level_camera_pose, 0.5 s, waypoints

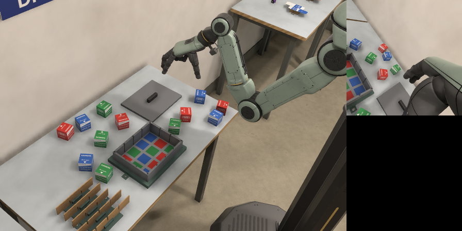R 113 883 1191, 0 100 0, -98 0 19, 115, tips 19 -13 147, 30 125 149, 8 126 150, -13 48 80. Base. Camera 1189, 6 69 73, 100 -9 0
R528721548500600500402500519115t500500500i500500500m500500500r500500500 B500500500

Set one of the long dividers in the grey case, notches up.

R528721547500600500402500519115r500500501 B514501573
